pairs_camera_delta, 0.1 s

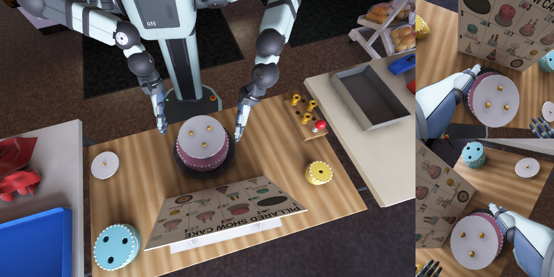R -95 -61 637, 83 50 26, -54 57 63, 24, tips 46 87 63, 22 120 81, 3 128 86, -15 122 82. L 42 -48 626, -86 25 44, -48 -69 -54, 25, tips 46 -87 63, 22 -121 81, 4 -128 86, -14 -121 82. Base. Camera 799, -5 -40 -91

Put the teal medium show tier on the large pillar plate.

R: position x=+1 y=-2 z=+0 grip=+1 thumb thumb_x=+0 thumb_y=+0 thumb_z=+0 index index_x=+0 index_y=+0 index_z=+0 middle middle_x=+0 middle_y=+0 middle_z=+0 ring ring_x=+0 ring_y=+0 ring_z=+0 | L: position x=+1 y=-2 z=+0 grip=+1 thumb thumb_x=+0 thumb_y=+0 thumb_z=+0 index index_x=+0 index_y=+0 index_z=+0 middle middle_x=+0 middle_y=+0 middle_z=+0 ring ring_x=+0 ring_y=+0 ring_z=+0 | base forward=+10 left=-6 turn_left=+0.0
